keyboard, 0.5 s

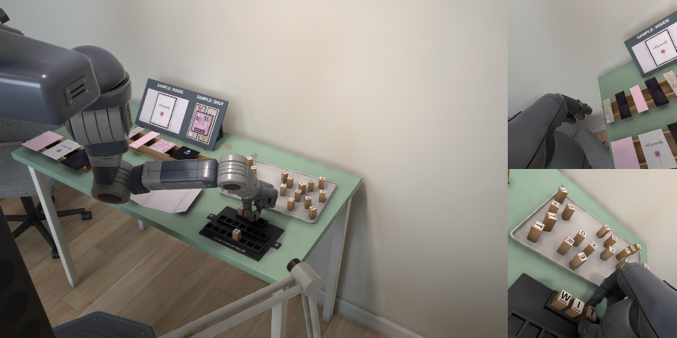R 5 767 896, 0 100 0, 56 0 83, 8, tips 15 31 124, 16 62 125, 7 45 63, -10 42 56, -22 41 51. L -679 480 1219, 0 100 0, -30 0 -95, 96, tips 15 12 123, 21 -106 124, 4 -106 125, -13 -107 122, -28 -104 102. Base. Camera 801, 0 57 82, 100 0 0

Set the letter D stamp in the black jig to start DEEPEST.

R> z7 thumb 0 -3 0 index 0 3 0 middle 0 -1 8 ring 1 -1 6 little 0 -3 4
